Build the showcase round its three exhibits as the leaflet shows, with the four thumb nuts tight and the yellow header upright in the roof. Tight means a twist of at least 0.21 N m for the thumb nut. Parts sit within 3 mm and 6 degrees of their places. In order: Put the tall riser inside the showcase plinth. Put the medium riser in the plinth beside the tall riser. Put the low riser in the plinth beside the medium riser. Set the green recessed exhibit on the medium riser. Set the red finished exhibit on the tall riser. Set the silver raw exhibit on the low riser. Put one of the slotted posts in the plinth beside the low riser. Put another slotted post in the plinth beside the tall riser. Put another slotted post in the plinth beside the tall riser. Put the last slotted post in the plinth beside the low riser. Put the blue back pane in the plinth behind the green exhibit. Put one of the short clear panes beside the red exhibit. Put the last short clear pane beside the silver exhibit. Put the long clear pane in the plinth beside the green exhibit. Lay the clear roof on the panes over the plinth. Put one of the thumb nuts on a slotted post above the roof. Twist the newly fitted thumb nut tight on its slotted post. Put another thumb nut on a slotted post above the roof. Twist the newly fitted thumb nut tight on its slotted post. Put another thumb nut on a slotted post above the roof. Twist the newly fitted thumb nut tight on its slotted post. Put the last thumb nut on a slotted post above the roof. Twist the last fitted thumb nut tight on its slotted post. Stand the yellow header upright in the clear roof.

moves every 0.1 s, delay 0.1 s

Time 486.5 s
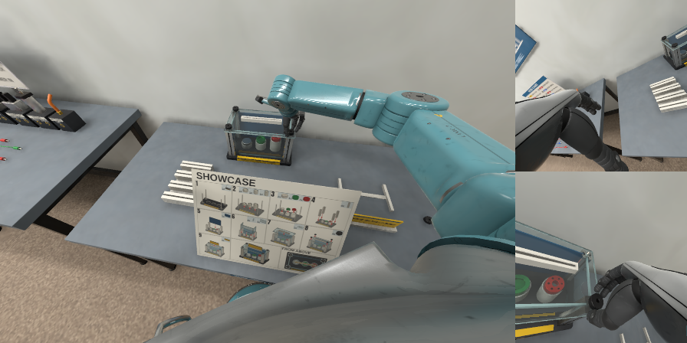C552 R534607382500600500563500577035t514522624i524571625m506572625e576551322 L382544283500600500534500406096t515512623i521394624m504394625e371544210 E480552

R501500499499448501500e543492484
R501500500499448501500
R501500501500449501500
R501499501500452501500
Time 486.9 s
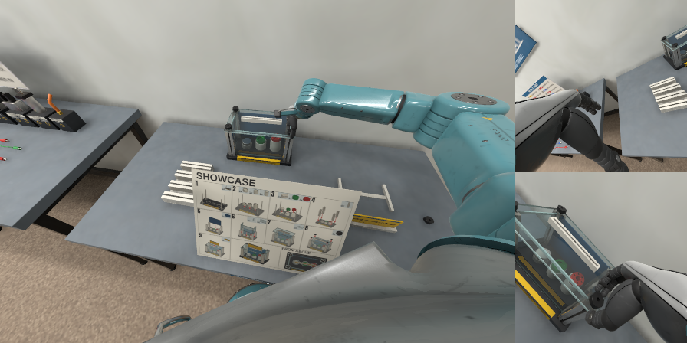C552 R534607382501600499493501600037t515521624i524572625m506573625e594549316 L382544283500600500534500406096t515512623i521394624m504394625e371544210 E480552

R501499502501468501500
hold
R499500501500498501500
hold
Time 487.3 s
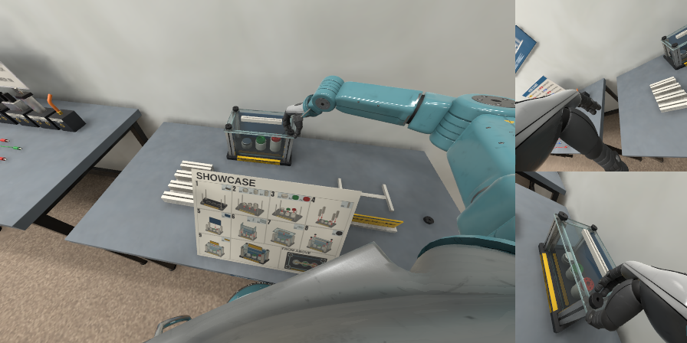C552 R534607382500600501457500590037t515521624i524572625m506573625e600548313 L382544283500600500535500406096t515512623i521394624m504394625e371544210 E480552

hold
R500500500500498500500t500505500i500496500m500495500
R500500500500497500500t500510500i500490500m500490500
Rt500504500i500499500m500498500
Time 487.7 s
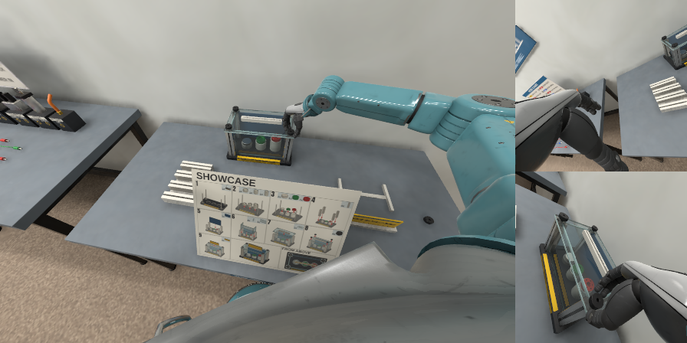C552 R534606382500600500456500590032t515523624i524570625m506570625e600548313 L382544283500600500535500406096t515512623i521394624m504394625e371544210 E480552

Rt501514497i499494499m500494498
Rt502525491i498489496m499489495
Rt504533486i498483495m499484493
hold
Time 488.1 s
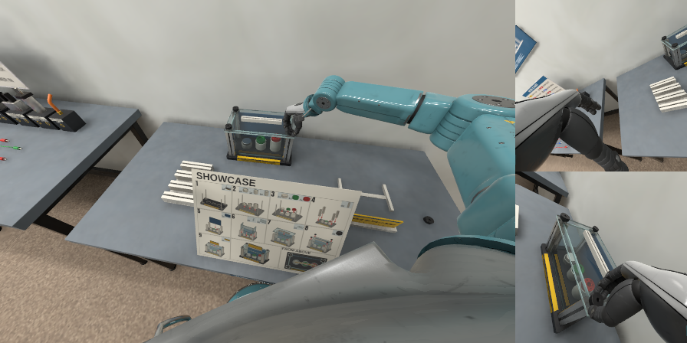C552 R534607382500600500455500589020t516530623i523566625m506565624e600548313 L382544283500600500534500406096t515512623i521394624m504394625e371544210 E480552

Rt503531487i498484495m500485494
hold
R499499501500503500500
R500500500499511500500t502530487m500486494
R500500500500522500500t502529488i498485495m500487495e494498504
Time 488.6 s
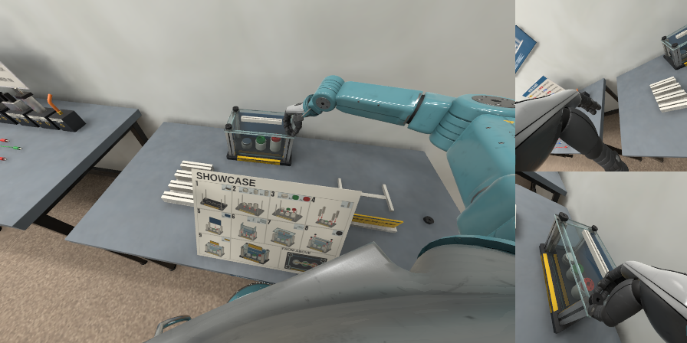C552 R534607382500600500458500591019t516531623i523565625m506564624e600548313 L382544283500600500534500406096t515512623i521394624m504394625e371544210 E480552

R500500500500532500500t503528489i499486496
R500500500500534500500t504527490i498487496m499487495
R501500500500529500500t507525490i498489496
R501500500500524500500t508524492i498491497m499488495
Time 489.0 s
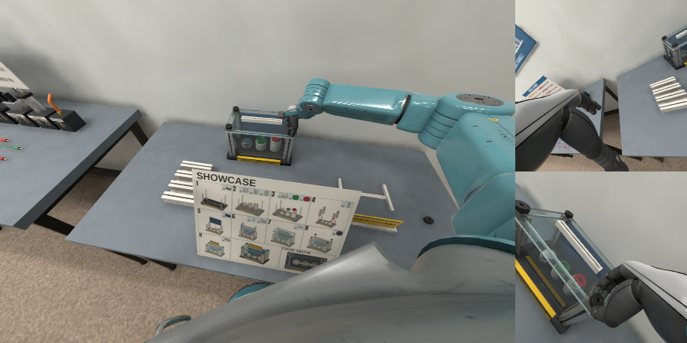C552 R534607382500600500499500600018t510531623i524563625m507565625e596548315 L382544283500600500535500406096t515512623i521394624m504394625e371544210 E480552

R501500500500523500500t509522492
R501500500500523499500i498492497m499489495
R501500500500522499500t510521493e482500508
R501500500499517500500t510520493
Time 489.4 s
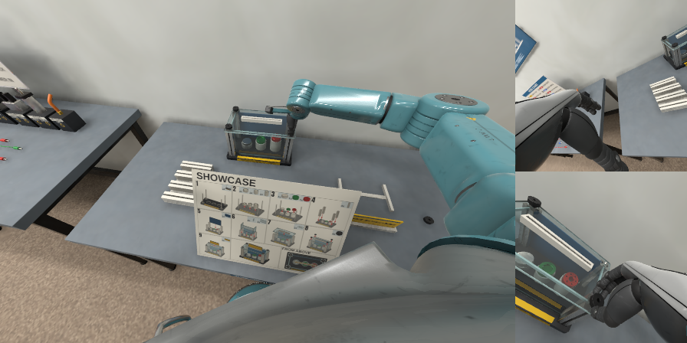C552 R534607382500600500531500595018t511531623i525564625m507566625e589550318 L382544283500600500535500406096t515512623i521394624m504394625e371544210 E480552

R501499500499509500500t511521492i497491497
R501499500500503500500t511523492m499488495
hold
Rt512525491i498489497m500487495
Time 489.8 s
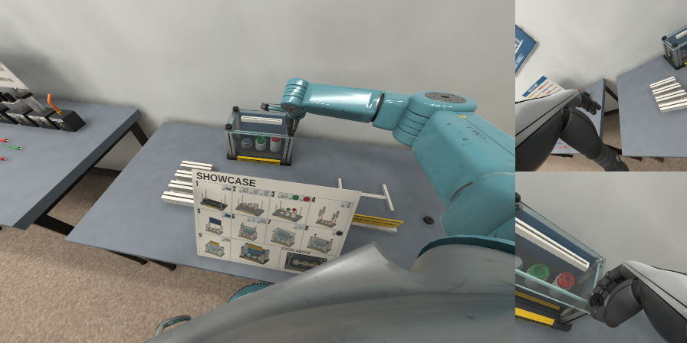C552 R534607382500600500542500591018t511531623i524564624m506565625e585550320 L382544283500600500535500406096t515512623i521394624m504394625e371544210 E480552

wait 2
R501500500500508500500t511524491i497489496
R501500500500515500500
R500500500500512500500t512522492m499488495
hold
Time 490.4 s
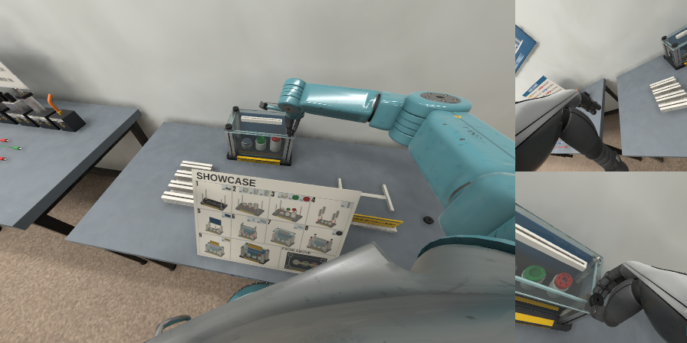C552 R534607382500600501550500586018t512531623i525564625m507566625e583550321 L382544283500600500535500406096t515512623i521394624m504394625e371544210 E480552

R501499499
hold
hold
Rt506512497i498495499m499494498
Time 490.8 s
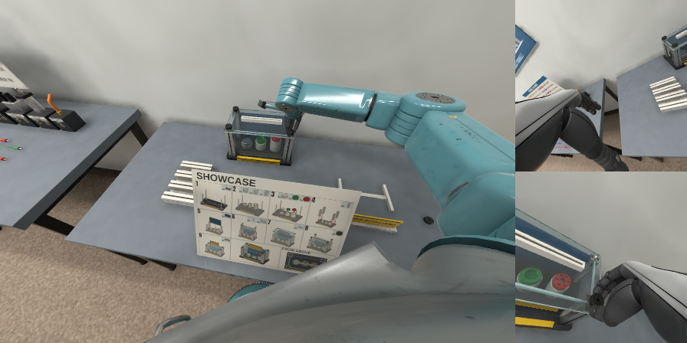C552 R534607382500600501554500584019t513531623i525564625m507566625e582551321 L382544283500600500535500406096t515512623i521394624m504394625e371544210 E480552

R501500500t499500500i500499500m500499500
R501500500499500500500t500499500i500501500m500501500
R500500499499498500500t500499500i500501500m500502500
R500500499500487500500t501499500i500502500m500503500
R500500500500476500500t501498500i500502500m500503500
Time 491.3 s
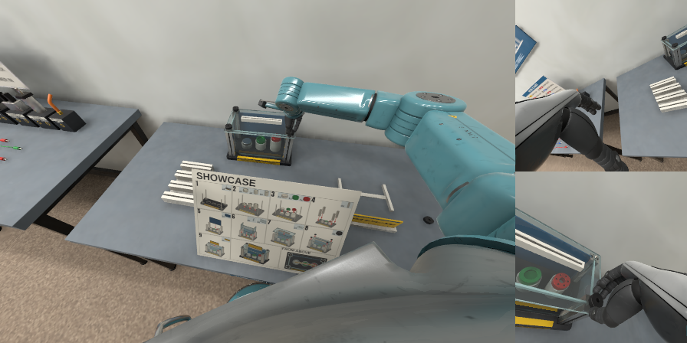C552 R534607382500600500553500585023t513528624i525566625m507567625e582551321 L382544283500600500535500406096t515512623i521394624m504394625e371544210 E480552

R501500500500470500500t501493500i499507500m500505500
R500500500500472500500t501493500i499506500m500503500e523494491
R500500499500482500500t501495500i499503500
R499499500500493501500t501498500
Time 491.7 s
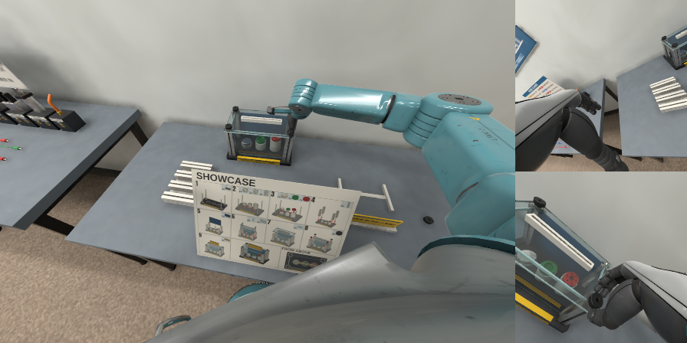C552 R534607382501600500518500598034t514523624i524572625m507572625e591549318 L382544283500600500535500406096t515512623i521394624m504394625e371544210 E480552

R500500500
hold
hold
R500500500500498500500t501505500i500495500m500495500
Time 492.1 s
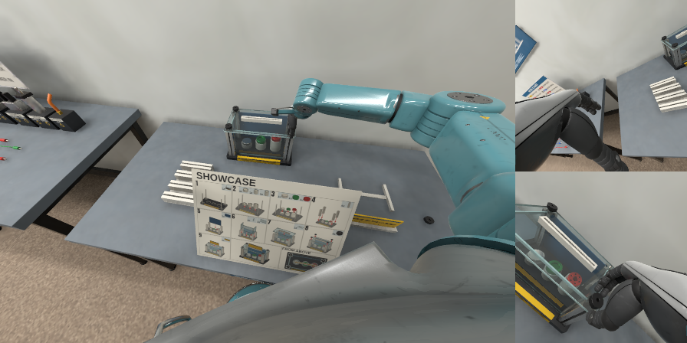C552 R534606382500600500512500599035t514521624i524572625m507572625e593548317 L382544283500600500535500406096t515512623i521394624m504394625e371544210 E480552

R500501501500496500500t501511500i500490500m500490500
Rt501508499i499497500m499497499
Rt500499500i500499500m500499500
Rt500506499i499496499m499496499
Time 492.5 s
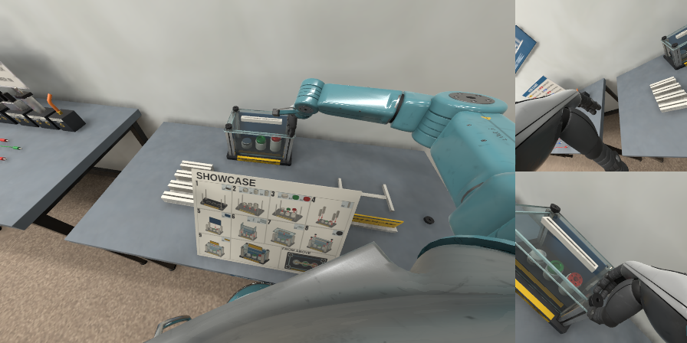C552 R534606382500600500509500600023t515528624i524566625m507566625e593548317 L382544283500600500534500406096t515512623i521394624m504394625e371544210 E480552

Rt502519495i499488497m499489497
Rt503532487i498483494m499483493
Rt504532486i497483494m499484493
Rt504532486i497482494m500484493
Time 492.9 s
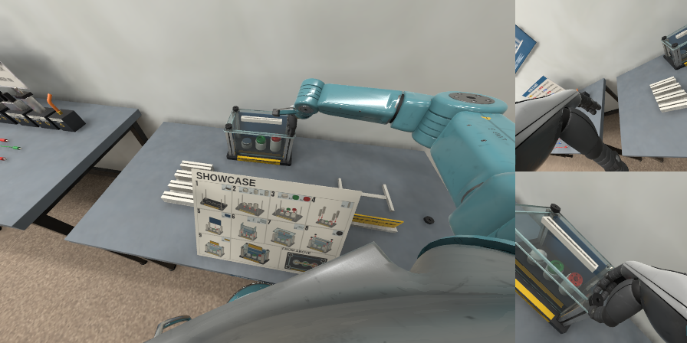C552 R534607382500600500509500600019t515530623i524564625m506564625e593548317 L382544283500600500535500406096t515512623i521394624m504394625e371544210 E480552

R500499500t503525491i497486496m500487495
Rt503520493i498488496m500490496
R500500500500503500500t503518494i498489497m500490496
R500500500500509500500t503516495i498490497m500491497
R500500500500514500500t502515495m500492497
R499500500500517500500t503516495
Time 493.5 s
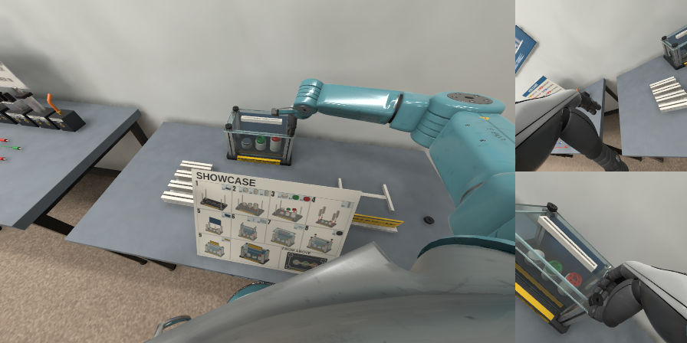C552 R534606382500600500514500599020t514529624i524565625m506564625e592549317 L382544283500600500535500406096t515512623i521394624m504394625e371544210 E480552

R500500500500517499500t504518494m500490496
R500500500500516500500t505521493i498489496m500489495
R501500500500516500500t506523493i498488497m500487495
R501499499499517500500t507523492
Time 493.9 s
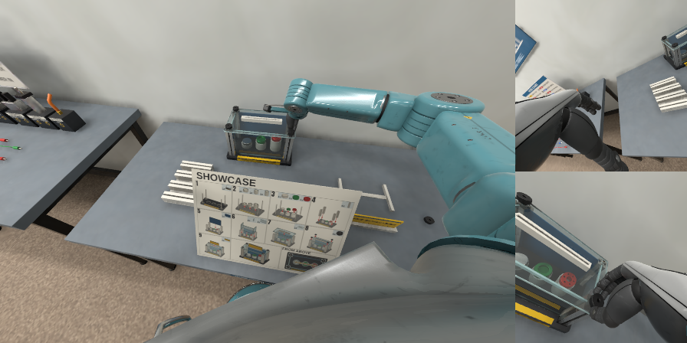C552 R534606382500600500537500593019t512530623i524563625m506564625e587550319 L382544283500600500535500406096t515512623i521394624m504394625e371544210 E480552

R501499499499514500500t509523492
Rt510522493
R501500499t511520494i498491497m498488495
Rt511518495i498492497
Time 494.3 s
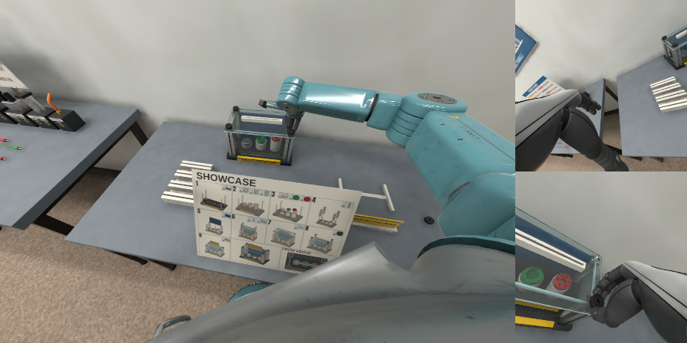C552 R534606382499600500552500585019t510530623i524562625m507565626e583551320 L382544283500600500535500406096t515512623i521394624m504394625e371544210 E480552

Rt511517495i498493497m499489495
Rt511516495m500490496
hold
Rt511517495
Rt511518494i498491497m499489495
R501500499500502499500t510519494
R501500499500508499500t510519494e492497503
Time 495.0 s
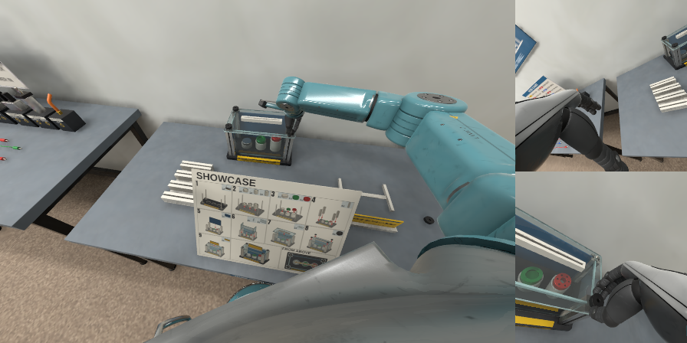C552 R534606382500600500552500585019t513530624i525563625m507565625e583551321 L382544283500600500534500406096t515512623i521394624m504394625e371544210 E480552

R500500499500514500500t510520493i497490497
R501500500500512500500m499488495
R501500499
Rt511520493
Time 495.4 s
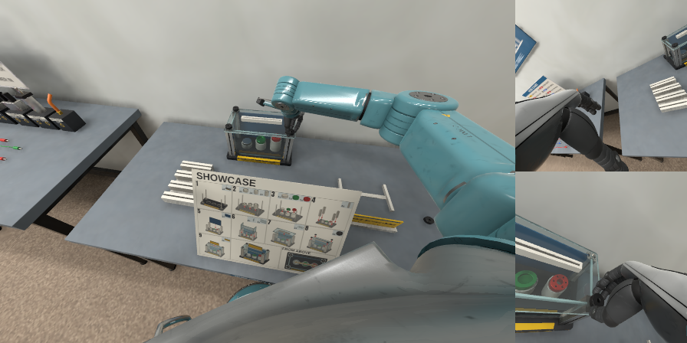C552 R534607382500600500563500578019t513530624i525563625m506565625e579551322 L382544283500600500535500406096t515512623i521394624m504394625e371544210 E480552

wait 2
Rt506510498i498495499m500493498
Rt499500500i500499500m500499500
Rt500499500i500501500m500501500
R501500500t500499500i500501500m500502500
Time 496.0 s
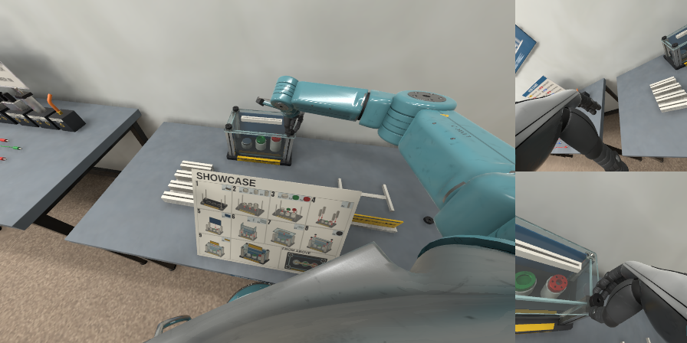C552 R534606382500600500564500577021t512529624i525564626m506566626e579551322 L382544283500600500535500406096t515512623i521394624m504394625e371544210 E480552

Rt501498500i500502500m500502500
Rt501498500i500502500m500503500
Rt502491500i500509500m500508500
Rt502490500i499511499m500508499
Ri499508500
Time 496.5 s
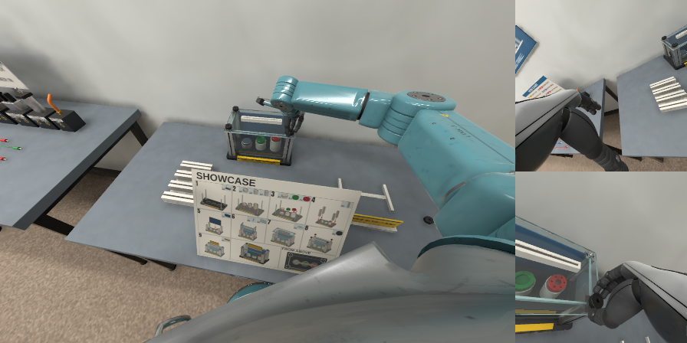C552 R534607382500600500564500577029t513525624i525568626m506570626e578551322 L382544283500600500535500406096t515512623i521394624m504394625e371544210 E480552

Rt501497500m501503500
hold
hold
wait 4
R500494499
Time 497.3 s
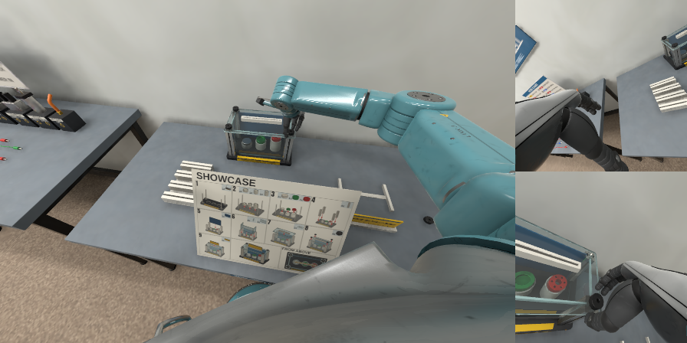C552 R534606382500600500564500577044t515518624i524576626m507576625e578551322 L382544283500600500535500406096t515512623i521394624m504394625e371544210 E480552

R500483498
R502479491
R505486478
R506496471
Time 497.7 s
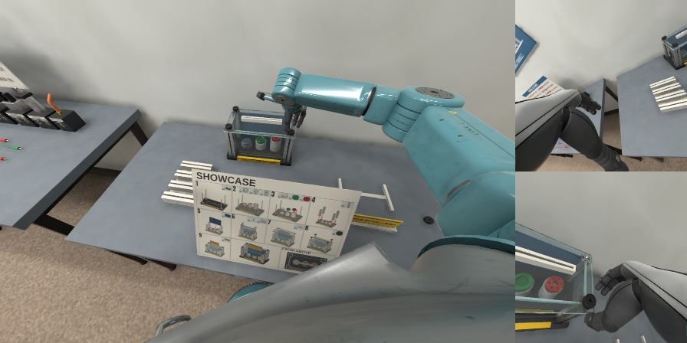C552 R535600379500600500564500577044t515518624i524576626m507576625e580549322 L382544283500600500534500406096t515512623i521394624m504394625e371544210 E480552

R505504473
R503506482
R501504492
hold
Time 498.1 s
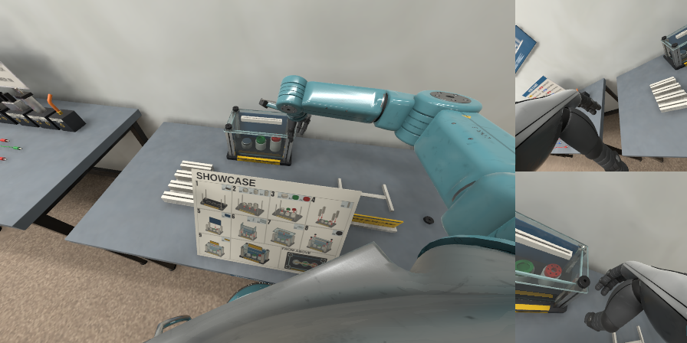C552 R536601370500600501564499577044t515518624i524576626m507576625e586549319 L382544283500600500534500406096t515512623i521394624m504394625e371544210 E480552

R500501500
hold
B499500499
B493499491
B481497475
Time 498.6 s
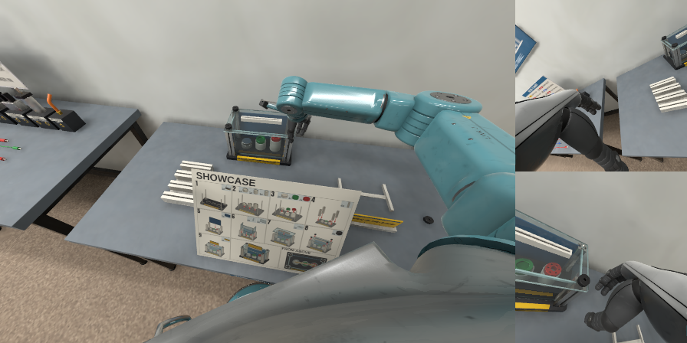C552 R536602370500600500564500577044t515518624i524576626m507576625e586550320 L382544283500600500535500406096t515512623i521394624m504394625e371544210 E480552

B468495459
B457494446
B450493437
B448494434
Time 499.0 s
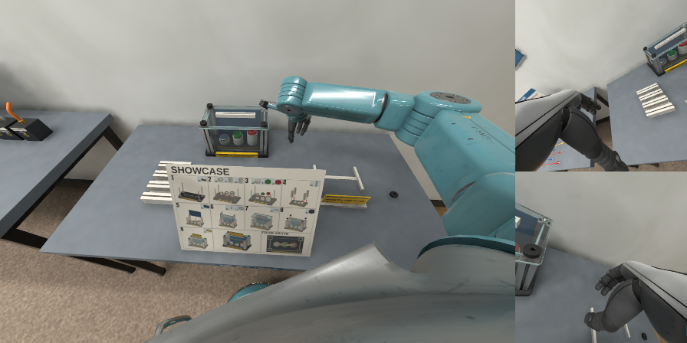C552 R536602370500600500564500577044t515518624i524576626m507576625e582550324 L382544283500600500534500406096t515512623i521394624m504394625e369544209 E480552

B451494437
B458495445
B467495457
B479497473
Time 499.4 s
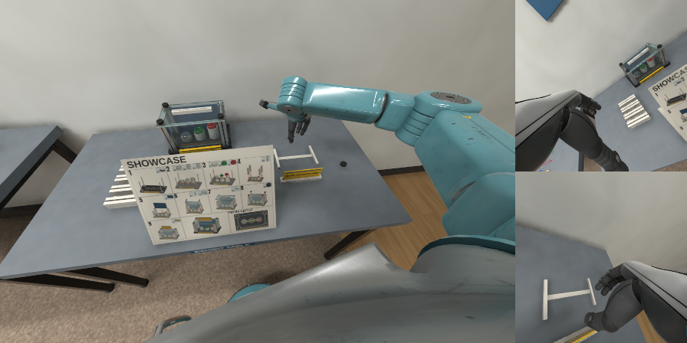C552 R536601370500600500564500577044t515518624i524576626m507576625e586550320 L382544283500600500535500406096t515512623i521394624m504394625e370544211 E480552

hold
hold
hold
hold
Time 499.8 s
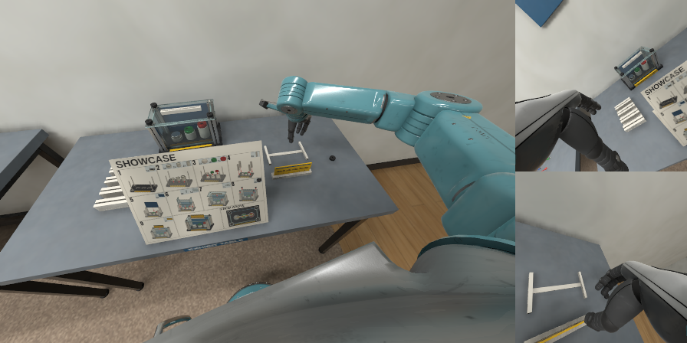C552 R536602370500600500564500577044t515518624i524576626m507576625e587550319 L382544283500600500535500406096t515512623i521394624m504394625e371544210 E480552

hold
hold
hold
R509507503500497500500
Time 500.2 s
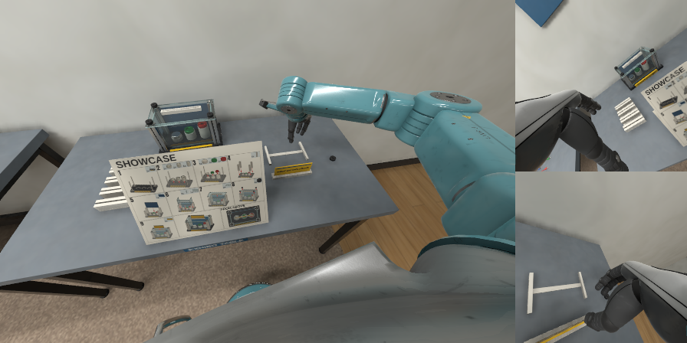C552 R536602370500600500564500577044t515518624i524576626m507576625e586550319 L382544283500600500535500406096t515512623i521394624m504394625e371544210 E480552

R521514505500494500500
R532521508500492500500
R537525510500490500500
R542529512500488500500
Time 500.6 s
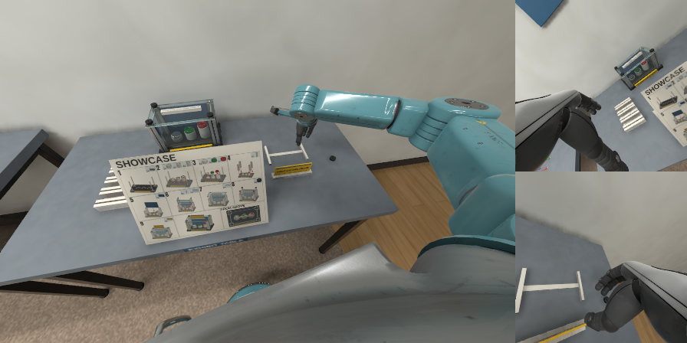C552 R546608373500600500557500582044t515518624i524576626m507576625e593551316 L382544283500600500534500406096t515512623i521394624m504394625e371544210 E480552

R544530513500487500500
R545531512500487500500
R545531512501488501500e522498483
R546531512501488501500
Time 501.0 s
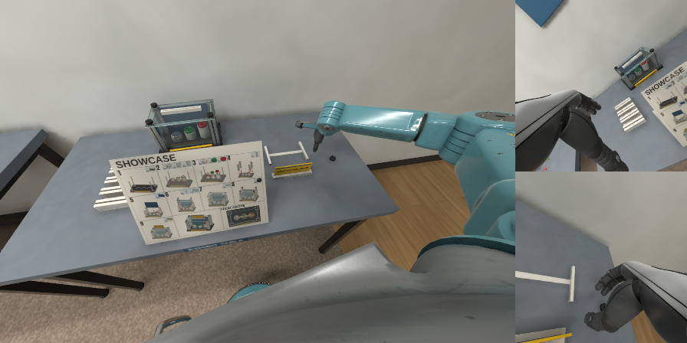C552 R564621378501600499541500591044t515518624i524576626m507576625e605552308 L382544283500600500534500406096t515512623i521394624m504394625e371544210 E480552

R545529513500487500500
R542529511500488500500
R538526511501490500500
R531521508501492500500
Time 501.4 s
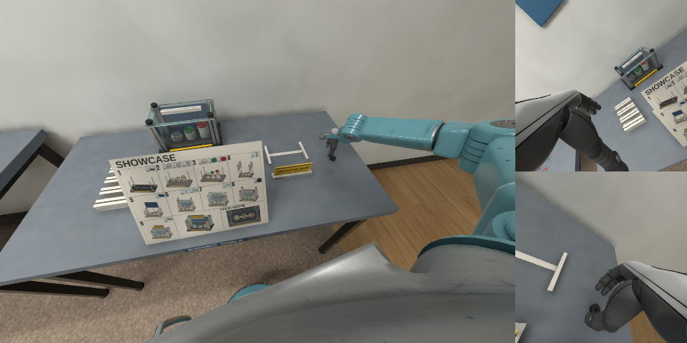C552 R582633383500600499524500597044t515518624i524576626m507576625e610553303 L382544283500600500534500406096t515512623i521394624m504394625e371544210 E480552

R522515506500494500500
R512507504500497500500
hold
R500500500
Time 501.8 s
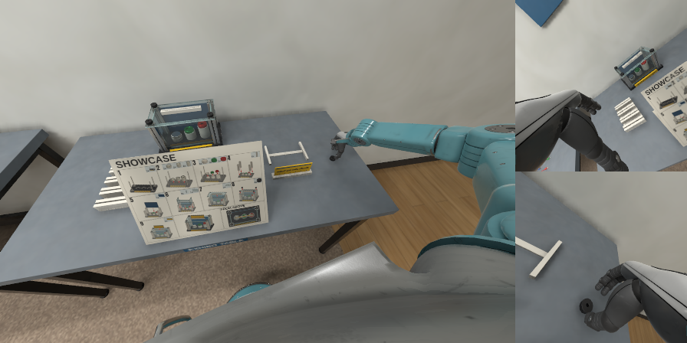C552 R590638385500600500517500599044t515518624i524576626m507576625e611555302 L382544283500600500535500406096t515512623i521394624m504394625e371544210 E480552

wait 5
R499500500
hold
hold
hold
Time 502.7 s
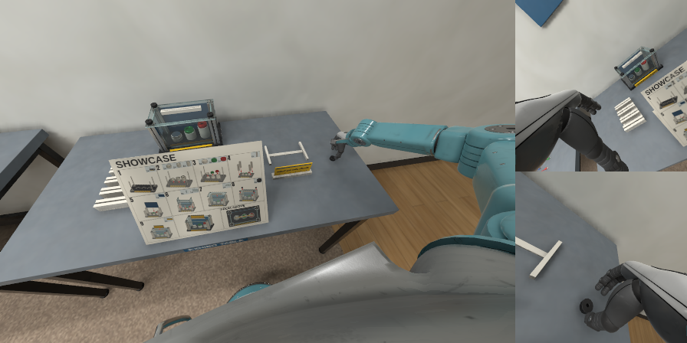C552 R590638385501600500517500599044t515518624i524576626m507576625e611555302 L382544283500600500534500406096t515512623i521394624m504394625e371544210 E480552

R500511500
R500521501
R500523500
R500518500
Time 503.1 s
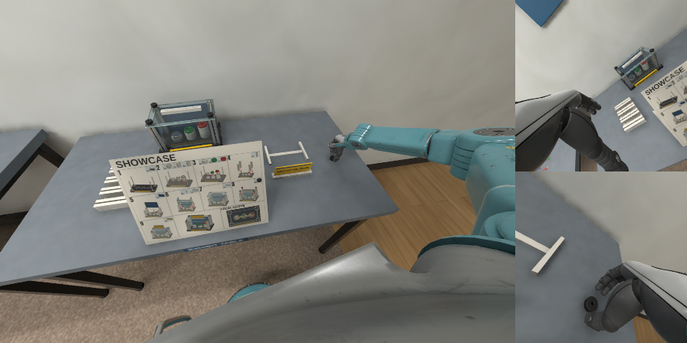C552 R590644385500600500517500599044t515518624i524576626m507576625e609557303 L382544283500600500535500406096t515512623i521394624m504394625e371544210 E480552

R500510500
R500504500
hold
hold
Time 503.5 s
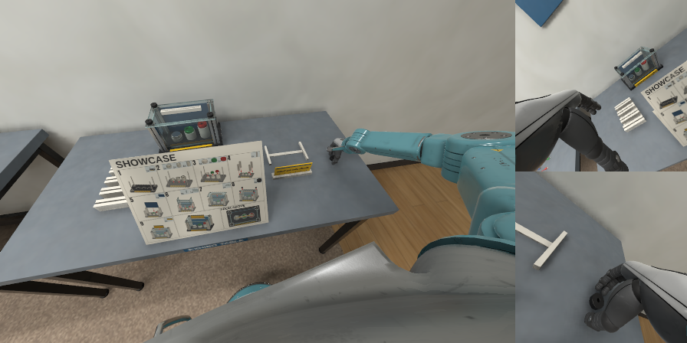C552 R590648385500600500517500599044t515518624i524576626m507576625e607560304 L382544283500600500535500406096t515512623i521394624m504394625e371544210 E480552

hold
Rt500505501i500494500m500495500
hold
Rt500505500i500494500m500495500
Rt500505500i500494500m500495500
Rt500505500i500494500m500495500
